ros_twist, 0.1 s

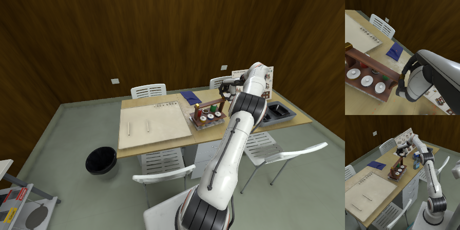R 602 -552 198, -1 9 -100, 100 -3 -1, 9, tips 24 44 155, 25 86 157, 9 64 89, -14 61 79, -31 60 72. Base. Head -24 43. Camera 17 120 794, 66 -29 -69, -40 -91 0

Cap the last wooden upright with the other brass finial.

twist: {linear: {x: 0.002, y: -0.005, z: -0.023}, angular: {x: 0.00, y: 0.00, z: 0.00}}
gripper: {position: 0.000}
thumb: {thumb_x: -0.009, thumb_y: -0.047, thumb_z: 0.028}
index: {index_x: -0.008, index_y: 0.043, index_z: 0.028}
middle: {middle_x: 0.000, middle_y: 0.000, middle_z: 0.000}
ring: {ring_x: 0.000, ring_y: 0.000, ring_z: 0.000}
little: {little_x: 0.000, little_y: 0.000, little_z: 0.000}
cmd_vel: {linear: {x: 0.000, y: 0.000}, angular: {z: 0.00}}
head: {pan: 0.00, tilt: 0.00}
